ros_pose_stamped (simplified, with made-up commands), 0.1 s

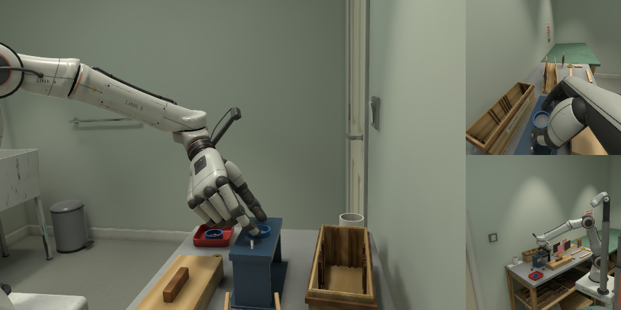R 592 188 962, 63 -4 -78, -6 -100 0, 36, tips 21 27 177, 21 106 178, 9 62 105, -14 56 93, -30 56 84. Camera 685 -520 1245, -18 96 -19, 98 17 -6
pose: {position: {x: 0.5916, y: 0.1882, z: 0.9615}, orientation: {x: 0.943, y: -0.027, z: 0.333, w: 0.010}}
gripper: {position: 0.0360}
thumb: {thumb_x: 0.0212, thumb_y: 0.0267, thumb_z: 0.1769}
index: {index_x: 0.0214, index_y: 0.1061, index_z: 0.1785}
middle: {middle_x: 0.0089, middle_y: 0.0618, middle_z: 0.1050}
ring: {ring_x: -0.0140, ring_y: 0.0560, ring_z: 0.0926}
little: {little_x: -0.0302, little_y: 0.0556, little_z: 0.0839}

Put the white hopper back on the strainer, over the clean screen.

pose: {position: {x: 0.5927, y: 0.1883, z: 0.9652}, orientation: {x: 0.943, y: -0.027, z: 0.333, w: 0.010}}
gripper: {position: 0.0356}
thumb: {thumb_x: 0.0209, thumb_y: 0.0268, thumb_z: 0.1769}
index: {index_x: 0.0214, index_y: 0.1065, index_z: 0.1784}
middle: {middle_x: 0.0089, middle_y: 0.0620, middle_z: 0.1046}
ring: {ring_x: -0.0140, ring_y: 0.0565, ring_z: 0.0935}
little: {little_x: -0.0300, little_y: 0.0556, little_z: 0.0842}
